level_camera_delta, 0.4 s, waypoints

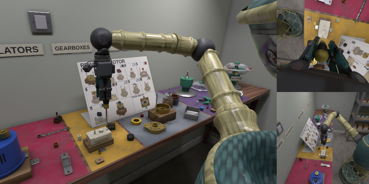R -146 271 676, -1 100 -2, -48 1 88, 31. Camera 518, 1 35 93, 100 -2 0

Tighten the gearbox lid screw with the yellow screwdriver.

R505500496500403500491
